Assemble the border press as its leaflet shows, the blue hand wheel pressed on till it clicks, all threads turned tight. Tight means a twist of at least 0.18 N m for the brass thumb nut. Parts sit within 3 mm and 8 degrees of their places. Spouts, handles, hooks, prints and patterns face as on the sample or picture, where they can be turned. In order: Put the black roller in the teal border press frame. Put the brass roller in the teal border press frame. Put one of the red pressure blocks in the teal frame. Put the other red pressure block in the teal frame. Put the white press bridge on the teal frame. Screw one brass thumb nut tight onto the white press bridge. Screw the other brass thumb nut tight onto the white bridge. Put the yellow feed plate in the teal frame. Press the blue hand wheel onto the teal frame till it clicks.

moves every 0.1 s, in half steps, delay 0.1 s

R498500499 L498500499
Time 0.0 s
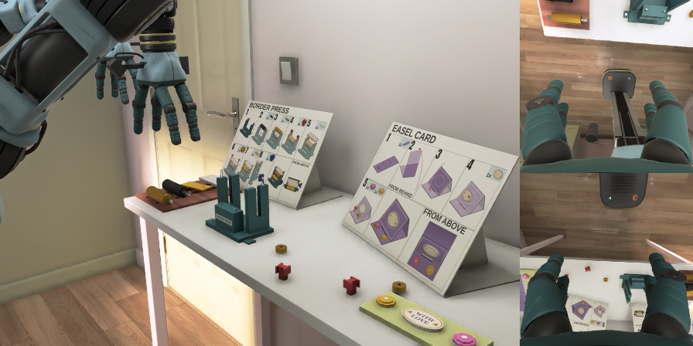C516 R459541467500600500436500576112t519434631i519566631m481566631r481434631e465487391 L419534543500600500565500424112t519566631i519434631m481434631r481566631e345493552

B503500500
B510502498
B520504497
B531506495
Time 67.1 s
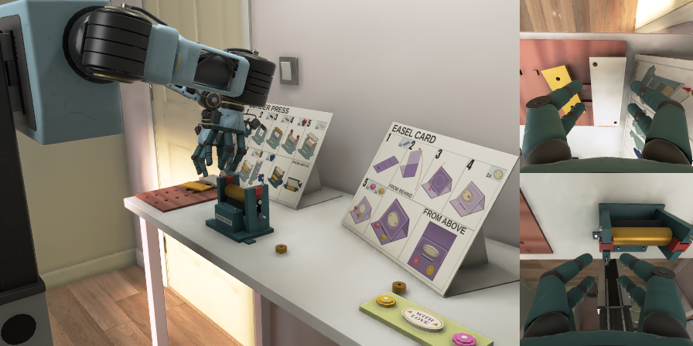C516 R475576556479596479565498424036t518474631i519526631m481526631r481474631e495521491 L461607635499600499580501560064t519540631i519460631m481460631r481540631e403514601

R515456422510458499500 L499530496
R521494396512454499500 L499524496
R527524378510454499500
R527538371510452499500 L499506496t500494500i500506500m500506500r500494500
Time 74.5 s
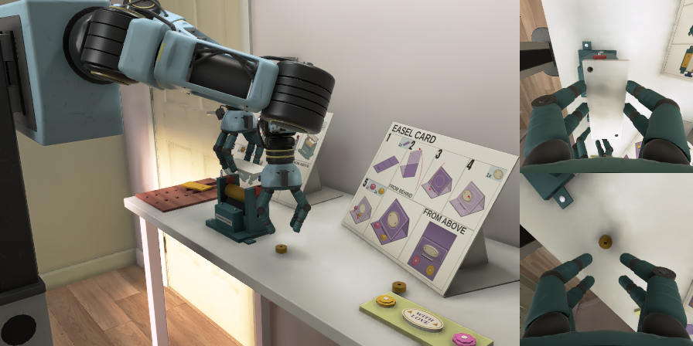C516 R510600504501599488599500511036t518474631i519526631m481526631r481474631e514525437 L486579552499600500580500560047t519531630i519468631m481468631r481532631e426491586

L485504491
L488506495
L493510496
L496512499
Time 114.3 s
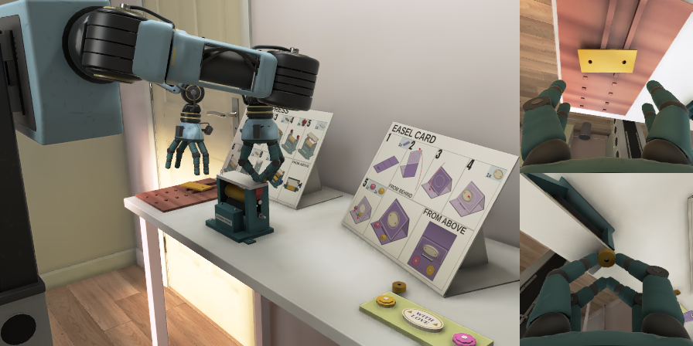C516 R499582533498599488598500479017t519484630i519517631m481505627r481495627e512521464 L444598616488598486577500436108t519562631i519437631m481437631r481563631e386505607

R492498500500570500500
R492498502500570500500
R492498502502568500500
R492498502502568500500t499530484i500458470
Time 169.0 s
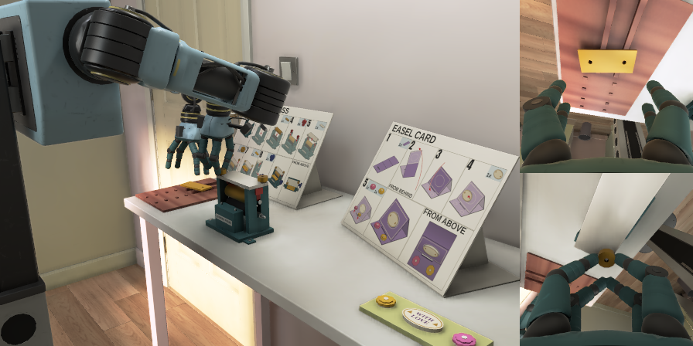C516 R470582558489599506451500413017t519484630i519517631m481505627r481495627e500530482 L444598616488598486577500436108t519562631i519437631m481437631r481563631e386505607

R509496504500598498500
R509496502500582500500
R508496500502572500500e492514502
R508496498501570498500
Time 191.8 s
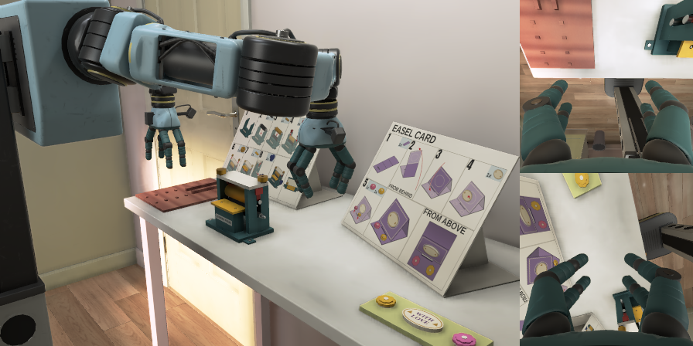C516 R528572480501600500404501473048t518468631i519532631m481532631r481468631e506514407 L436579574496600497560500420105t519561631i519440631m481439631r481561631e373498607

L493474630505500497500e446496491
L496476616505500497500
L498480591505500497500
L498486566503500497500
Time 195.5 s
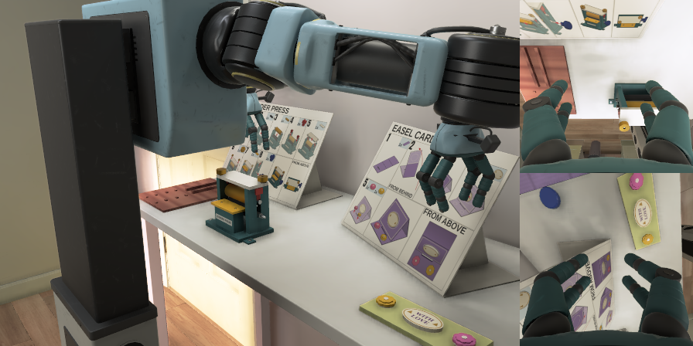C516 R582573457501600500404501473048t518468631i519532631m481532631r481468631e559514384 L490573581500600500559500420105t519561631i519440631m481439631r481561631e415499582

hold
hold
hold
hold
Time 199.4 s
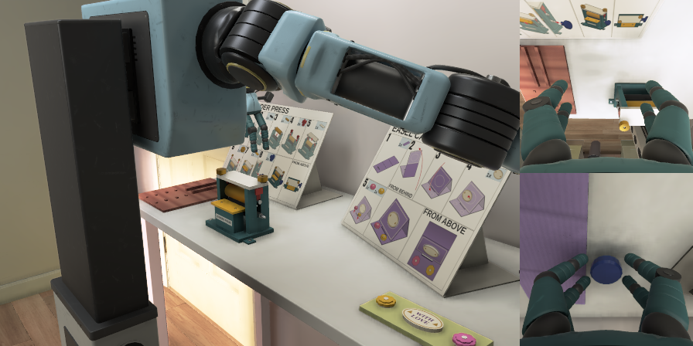C516 R623611440511599508440500580047t518468631i519532631m481532631r481468631e561527392 L490573581500600500559500420105t519561631i519440631m481439631r481561631e415499582

Rt500512500i500488500m500488500r500512500
Rm500495500
Rt500506498i500492498m500491497r500508498
Rt500518493i500474489m500472488r500526489
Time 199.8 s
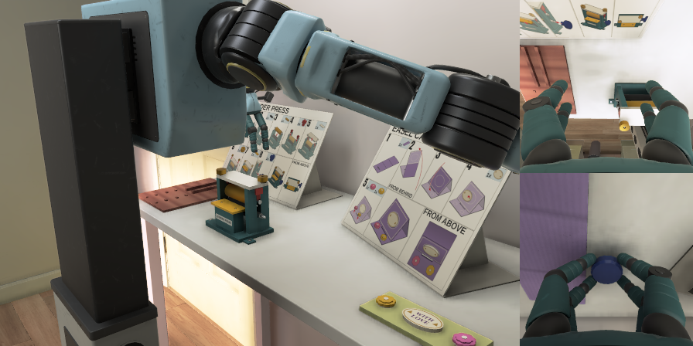C516 R623611440511599508440500580027t519479632i519522632m481523632r481478631e561527392 L490573581500600500559500420105t519561631i519440631m481439631r481561631e415499582

Rt500528485i500459475m500458474r500540476
Rt500530483i500456471m500455470r500543472
hold
Rt499528485r500541473
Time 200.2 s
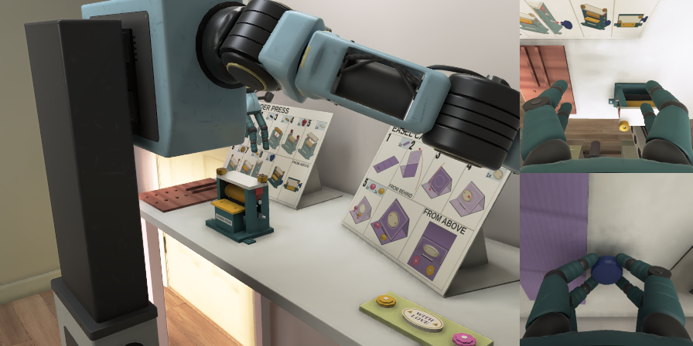C516 R623611440511599508440500580021t520482630i519520630m481520631r481481630e561527392 L490573581500600500559500420105t519561631i519440631m481439631r481561631e415499582

Ri500458472
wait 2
R498480500
R498460500
R498434499500504500500
R498414499502508501500
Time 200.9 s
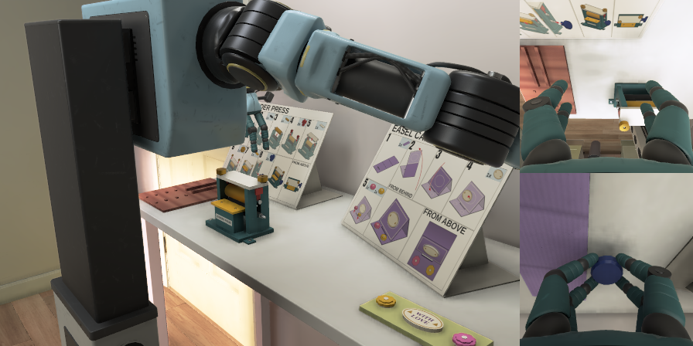C516 R623608440511599508440500580021t520482630i519520630m481520631r481481630e561526391 L490573581500600500559500420105t519561631i519440631m481439631r481561631e415499582

R498392499503518503500
R498376500505526505500
R494366501508534506500e496454476
R486364503508536508500
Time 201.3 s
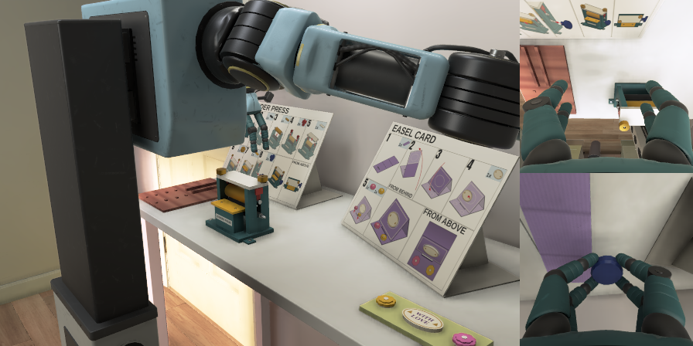C516 R623587440511599509451497587021t520482630i519520630m481520631r481481630e560518385 L490573581500600500559500420105t519561631i519440631m481439631r481561631e415499582

R460376514511538510500
R430398526511538512500
R400440538514538515500
R381480544515536517500t498527486i501458472m501457471r501541473
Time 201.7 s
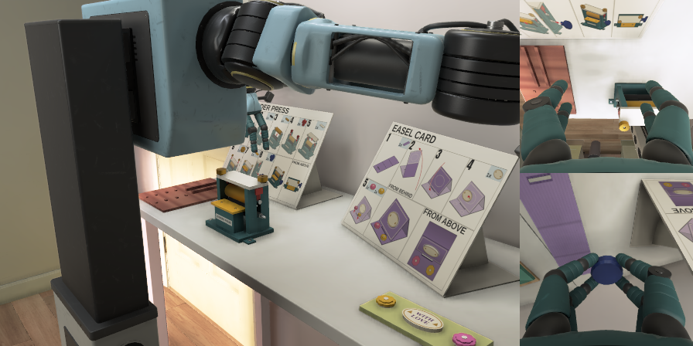C516 R616571442509599513469490595021t520482630i519520630m481520631r481481630e558513381 L490573581500600500559500420105t519561631i519440631m481439631r481561631e415499582

R372510547515536519500
R368526548518536522500i501457471m501457471r501541473
R368530548518534524500
R366532548519532526500
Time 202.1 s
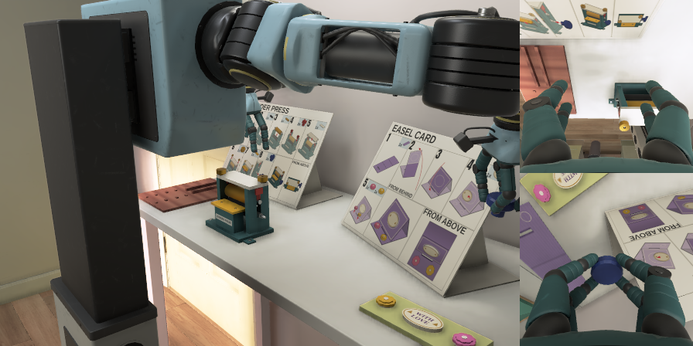C516 R593572451501598522493478597022t519482630i519520630m481520631r481481630e552510374 L490573581500600500559500420105t519561631i519440631m481439631r481561631e415499582

R369532552520516524500
R370534556524500521500
R373534559527486518500
R375534562529482517500
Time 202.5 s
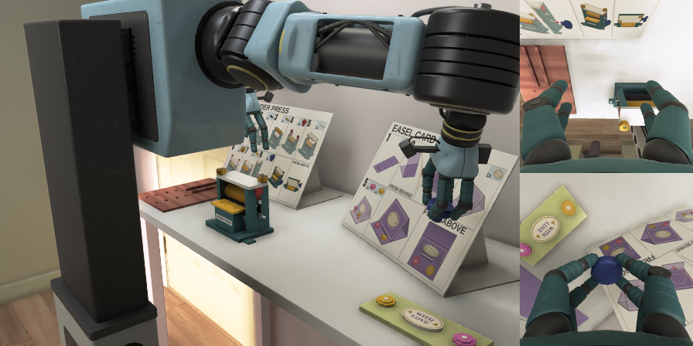C516 R572578461491594533501467594022t519482630i519520630m481520631r481481630e550509372 L490573581500600500559500420105t519561631i519440631m481439631r481561631e415499582

R379534568532482519500
R382536573532484521500
R386536578535488524500
R389536582534494527500
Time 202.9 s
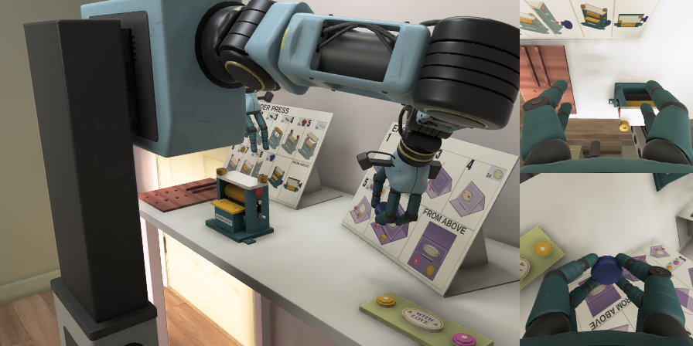C516 R552583473478585548497451587022t519482630i519520630m481520631r481481630e552514374 L490573581500600500559500420105t519561631i519440631m481439631r481561631e415499582

R392538587535500532500e523558542
R397538592533506539500
R401538597527516551500
R405538598520526565500
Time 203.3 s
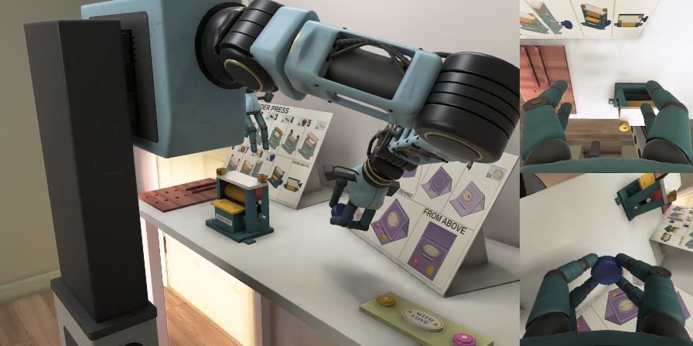C516 R537589486465571561507437578022t519482630i519520630m481520631r481481630e555521379 L490573581500600500559500420105t519561631i519440631m481439631r481561631e415499582

R406538600511536584500
R408540602500544599500
R408540602490544614500t499527487i501457471m501457471r501541473
R413542596485540619500i501457471m501457471r501541473
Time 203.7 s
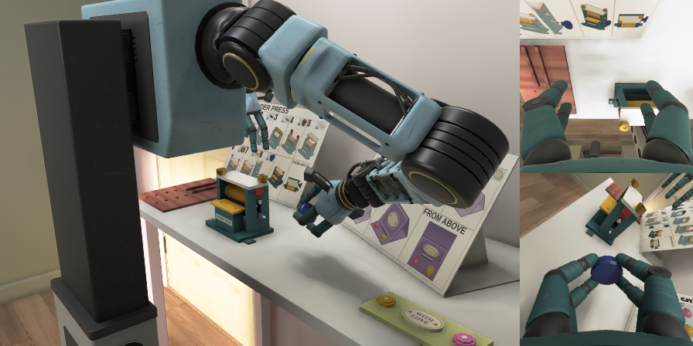C516 R521594503450547572551448569022t519482630i519520630m481520631r481481630e555537391 L490573581500600500559500420105t519561631i519440631m481439631r481561631e415499582

R429546578486530609500i501457471m501456471r501541473
R447550559491520589500i501457470m501457470r501541472
R465546540498510558500i501457470m501457470r501541472
R474536529i501457471m501457471r501541473
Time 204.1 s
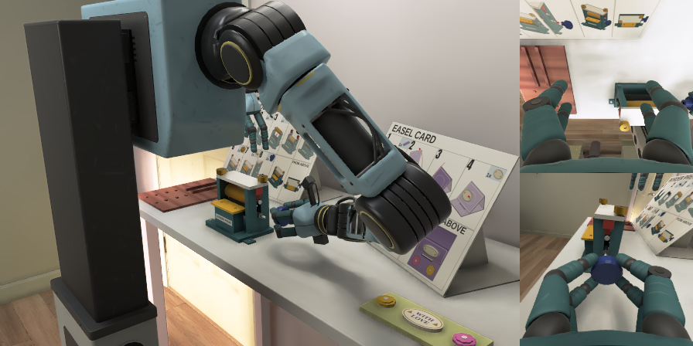C516 R510601516441520578579493561022t519482630i519520630m481520631r481481630e545556402 L489573582500600500559500420105t519561631i519440631m481439631r481561631e415499582

R479524522501502512500i501458471m501457471r501541472
R482514519i501458471m501457471r501541472
R487506514i501458471m501457471r501541472
Ri501458471m501457471r502541472
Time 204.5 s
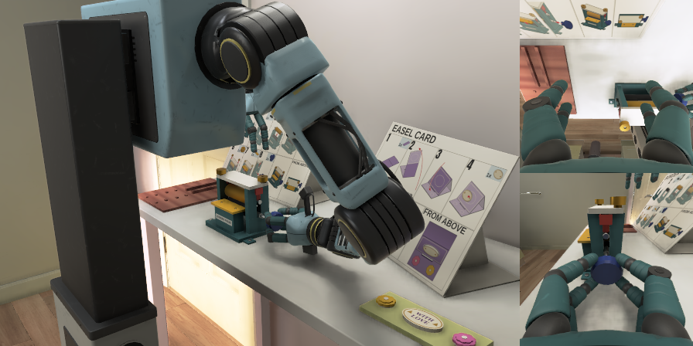C516 R506605521440514579580500560022t519482630i519520630m481520630r481481630e538563409 L489573582500600500559500420105t519561631i519440631m481439631r481561631e415499582

Ri502458471m502457471r502541472
Ri502458471m502457471r502541472
Ri502458471m502457471r502541473
Ri502458471m502457471r502541473
Ri502458471m502457471r502541473
R500500498i502458471m502457471r502541473
R501500498i502458471m502457471r502541473
R501500496i502458471m502457471r502541473
Ri502458471m502457471r502541473
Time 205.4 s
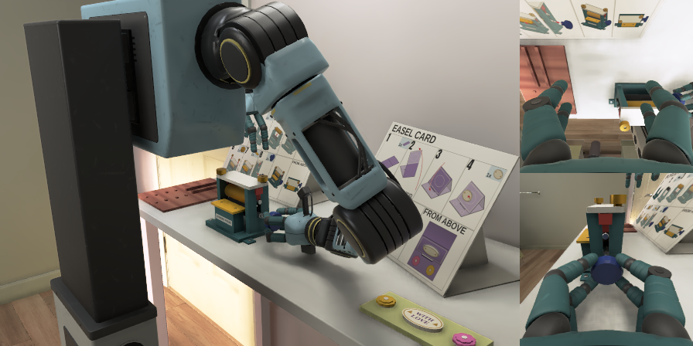C516 R506606521440514579580500560022t519482630i519520630m481520630r481481630e538563409 L489573581500600500559500420105t519561631i519440631m481439631r481561631e415499582

Ri502458471m502457471r502541473
R500500498i502458471m502457471r502541473
Ri502458471m502457471r502541473
Rt498527487i502458471m502457471r502541472
Ri502458471m502457471r502541472
Ri502458471m502457471r502541473
Ri502458471m502457471r502541473
Ri502458471m502457471r502541472
Ri502458471m502457471r502541472
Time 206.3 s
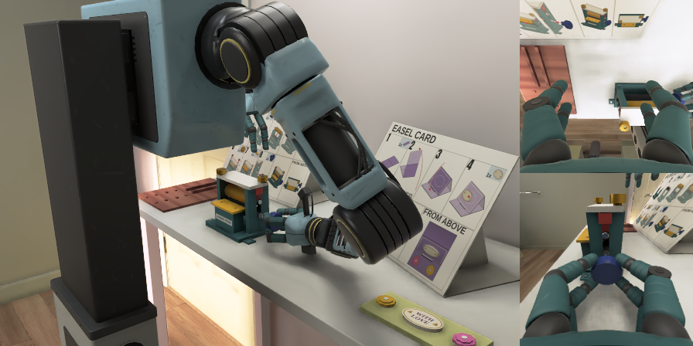C516 R506606521440514579580500560022t519482630i519520630m481520630r481481630e538563409 L489573581500600500559500420105t519561631i519440631m481439631r481561631e415499582

Ri502458471m502457471r502541473
Ri502458471m502457471r502541473
Ri502458471m502457471r502541472
Ri502458471m502457471r502541472
R496498501i502458471m502457471r502541472
R493498504498502499500i502458471m502457471r502541472
R489498507i502458471m502457471r502541472
R489498507i502458471m502457471r502541472
R492498508i502458471m502457471r502541472
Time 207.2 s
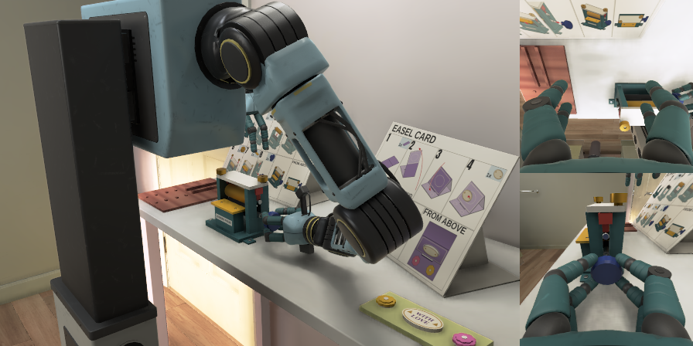C516 R505606522441515579580500560022t519482630i519520630m481520630r481481630e539563410 L489573581500600500559500420105t519561631i519440631m481439631r481561631e415499582

R492498508i502458471m502457471r502541472
R492498508i502458471m502457471r502541472
R490500511i502458471m502457471r502541472
R489500513i502458471m502457471r502541472
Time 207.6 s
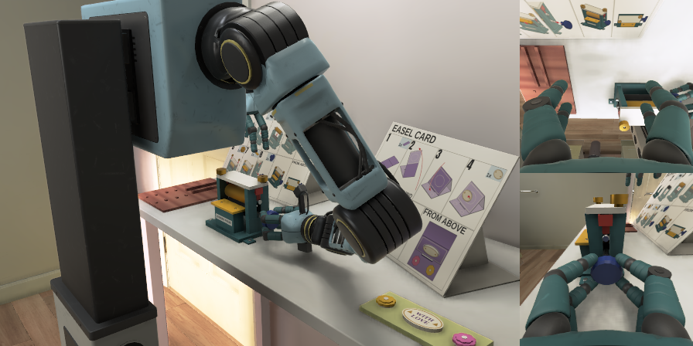C516 R504605523441515579580500559022t519482630i519520630m481520630r481481630e538563411 L490573581500600500559500420105t519561631i519440631m481439631r481561631e415499582

R488500511i502458471m502457471r502541472
R493500506i502458471m502457471r502541472
Rt499527487i502458471m502457471r502541472
Ri502458471m502457471r502541472
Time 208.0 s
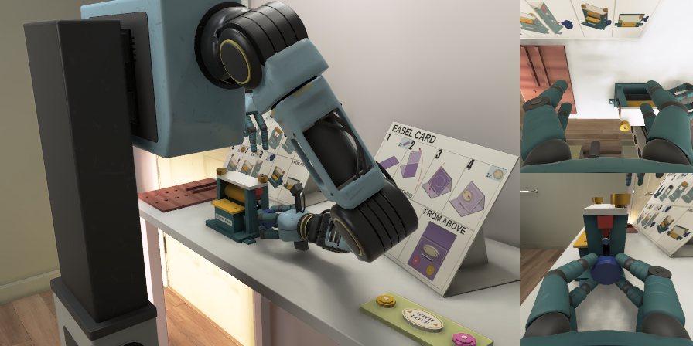C516 R503605525441515579580500559022t519482630i519519630m481520630r481481630e538564413 L489573581500600500559500420105t519561631i519440631m481439631r481561631e415499582

Ri502458471m502457471r502541472
Ri502458471m502457471r502541472
Ri502458471m502457471r502541472
R498500500i502458471m502457471r502541472
R495500503i502458471m502457471r502541472
R492500508i502458471m502457471r502541472
R490500511i502458471m502457471r502541472
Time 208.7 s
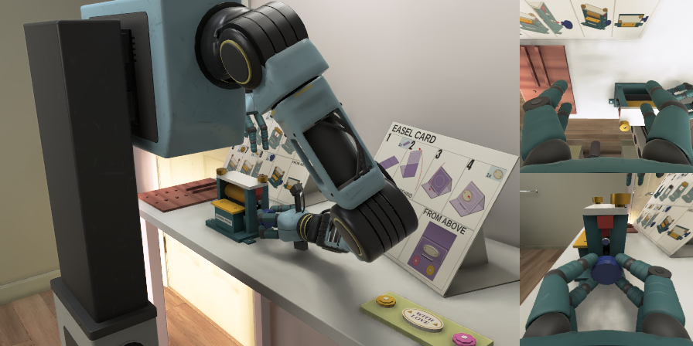C516 R503605526441515579580500559022t519482630i519519630m481520630r481481630e538564413 L489573581500600500559500420105t519561631i519440631m481439631r481561631e415499582

R489500513i502458471m502457471r502541472
R487500514i502458471m502457471r502541472
R485500516i502458471m502457471r502541472
R482500519i502458471m502457471r502541472
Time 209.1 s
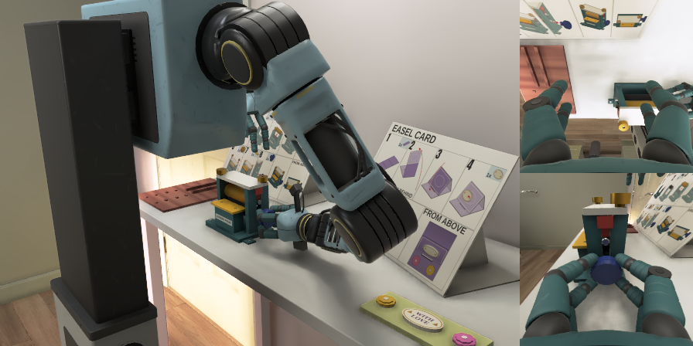C516 R502606526441515580580500559022t519482630i519519630m481520630r481481630e538564414 L490572581500600500559500420105t519561631i519440631m481439631r481561631e415499582

R481500523t499528485i500459473r500541473
R480500526
R476500529
R475500531
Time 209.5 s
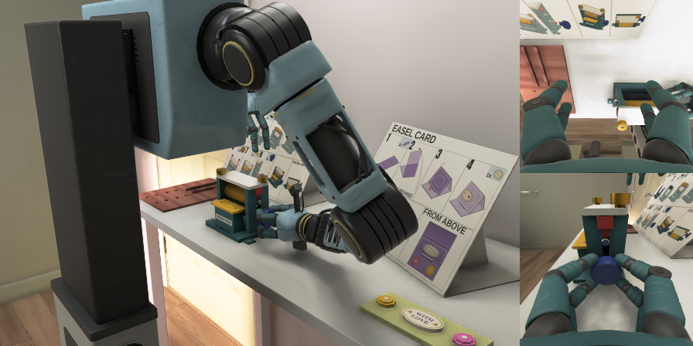C516 R502605527441514580581500559021t519482629i519519630m481520630r481481630e537564415 L490572580500600501559501420105t519561631i519440631m481439631r481561631e415499582

R471500534
R493500506
hold
hold
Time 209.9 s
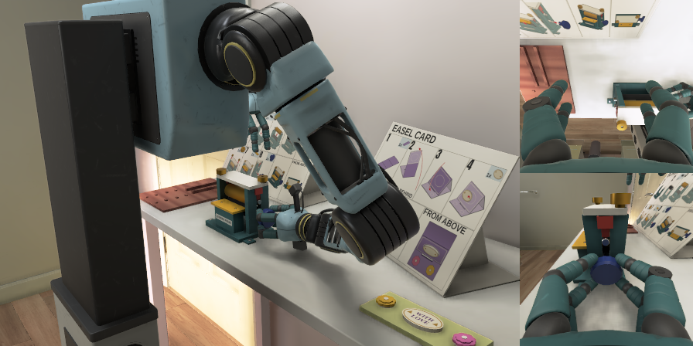C516 R502605526441514580580500559021t519482629i519519630m481520630r481481630e537564415 L490572580500600500559501420105t519561631i519440631m481439631r481561631e415499582

hold
hold
hold
R493500504
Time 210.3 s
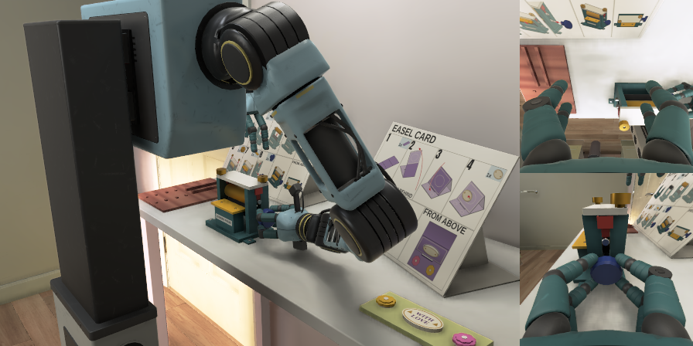C516 R502605526441515580580500559021t519482629i519519630m481520630r481481630e538564414 L490572581500600500560500420105t519561631i519440631m481439631r481561631e415499582

R496500501
R499500496
R500500494
R502500493
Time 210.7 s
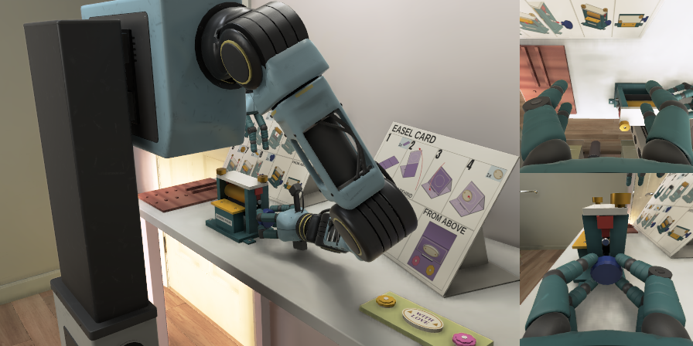C516 R502605526441515580580500559021t519482629i519519630m481520630r481481630e538564414 L489573582500600500560500420105t519561631i519440631m481439631r481561631e415499582

hold
hold
R499498496500500500500
hold
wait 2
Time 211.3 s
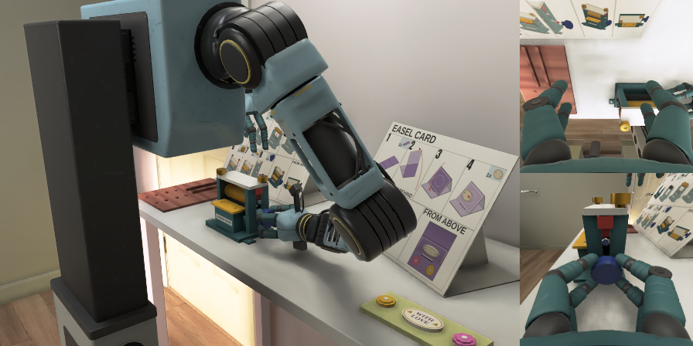C516 R502605526441514580580500559021t519482629i519519630m481520630r481481630e538564413 L489573582500600500559500420105t519561631i519440631m481439631r481561631e415499582

R501498496t499524488i500463478m500462477r500537478
Rt500511496i500483493m500482493r500517493
Rt500499500i500501500m500501500r500499500
Rt500497500i500503500m500503500r500497500
Rt500496500i500504500m500504500r500496500
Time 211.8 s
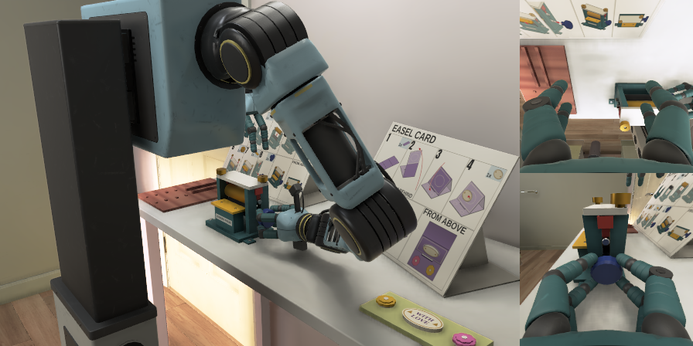C516 R502605526441515580580500559025t520480629i519522630m481522631r481479630e538564413 L489573582500600500559500420105t519561631i519440631m481439631r481561631e415499582

Rt499492501i500508500m500507500r500492500
Rt499490501i500509501m500508500r500491500
Ri500507501m500506500
Rt499497501i500503501m500503500r500497501
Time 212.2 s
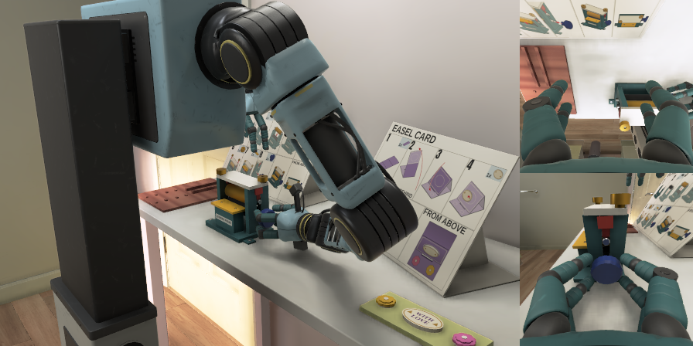C516 R502605526441515580580500559042t519471630i519529630m481529631r481471630e538564413 L489573581500600500559500420105t519561631i519440631m481439631r481561631e415499582

hold
Ri500499500
Ri500499500
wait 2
R510500483
R522498466
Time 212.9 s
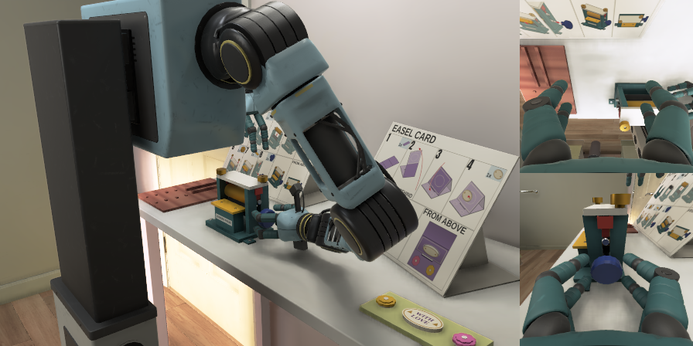C516 R503605526441515580580500559045t518470631i519530631m481531631r481469631e538564413 L489573582500600500559500420105t519561631i519440631m481439631r481561631e415499582

R535486450
R540472445
R540452445
R536438448
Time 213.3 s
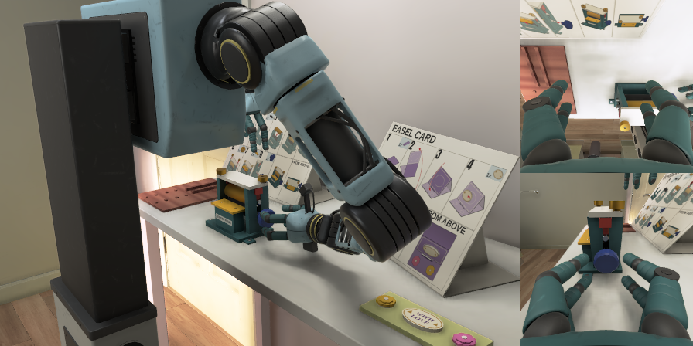C516 R508603519441515580581500559045t518470631i519530631m481531631r481469631e540561407 L489573581500600500559500420105t519561631i519440631m481439631r481561631e415499582

R529442458
R519454468
R510472483
hold
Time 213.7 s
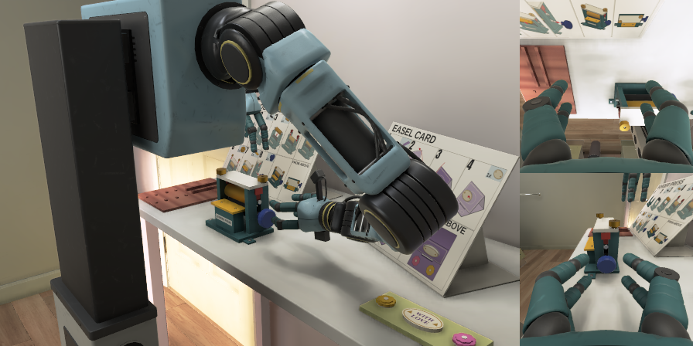C516 R513594512441515580581500559045t518470631i519530631m481531631r481469631e545554399 L489573581500600500559500420105t519561631i519440631m481439631r481561631e415499582

hold
R500498498
hold
hold
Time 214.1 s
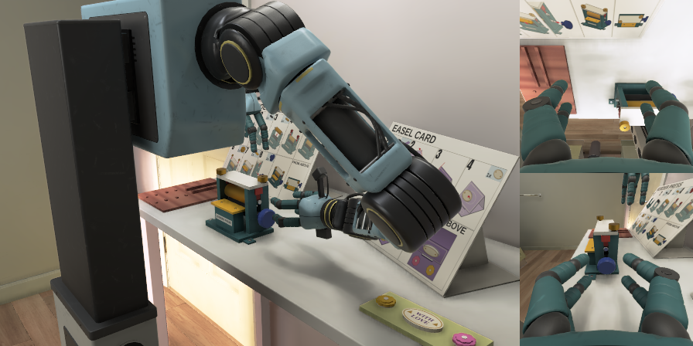C516 R513593512441515580580500559045t518470631i519530631m481531631r481469631e546553398 L489573581500600500559500420105t519561631i519440631m481439631r481561631e415499582

hold
hold
hold
hold
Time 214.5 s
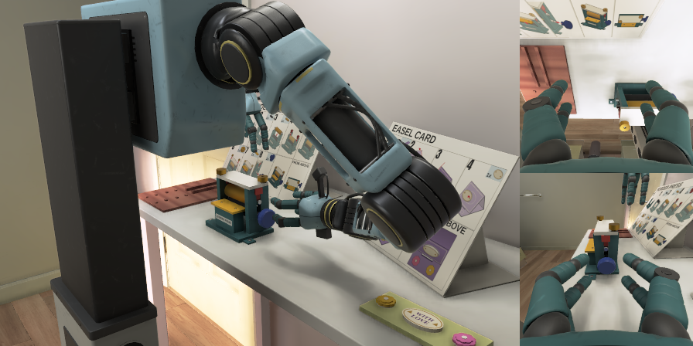C516 R513593511441515580580500559045t518470631i519530631m481531631r481469631e546553398 L489573581500600500559500420105t519561631i519440631m481439631r481561631e415499582

hold
hold
hold
hold
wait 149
done
